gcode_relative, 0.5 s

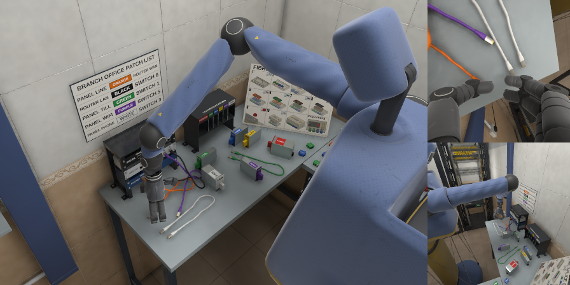R 640 199 61, -9 11 -99, -87 47 13, 18, tips 0 -21 159, 15 20 160, -15 20 160. Base. Camera -125 637 1205, 54 -51 -67, -69 -73 1

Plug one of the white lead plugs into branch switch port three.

G91 G1 X-33.0 Y-14.8 Z-11.8 A-1.7 B1.2 C23.8 S18.4
